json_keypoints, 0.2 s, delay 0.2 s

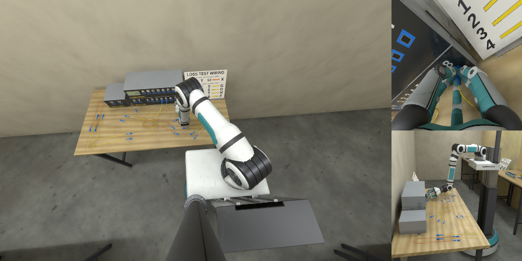R 691 262 52, 94 12 -32, -33 11 -94, 9, tips 0 -10 147, 10 1 146, 7 13 149, -6 11 148, -8 -2 146. Base. Camera 3 184 950, 41 -3 -91, -8 -100 0
{"arm": {"points": [577.9, 246.8, 89.7, 695.5, 260.2, 65.3, 686.0, 263.2, 38.4], "thumb": [0.0, -9.7, 146.6], "index": [9.6, 1.1, 146.2], "middle": [7.3, 12.9, 149.3], "ring": [-6.4, 10.7, 148.0], "little": [-8.1, -1.8, 145.9]}, "base": [0.0, 0.0, 0.000]}

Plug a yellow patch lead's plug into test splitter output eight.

{"arm": {"points": [577.4, 247.6, 89.6, 697.7, 260.1, 72.9, 682.6, 265.0, 30.1], "thumb": [0.0, -21.7, 145.7], "index": [15.6, -0.9, 147.2], "middle": [12.3, 16.9, 149.3], "ring": [-11.4, 15.7, 148.0], "little": [-15.5, -3.7, 146.0]}, "base": [-0.2, 0.0, 0.000]}
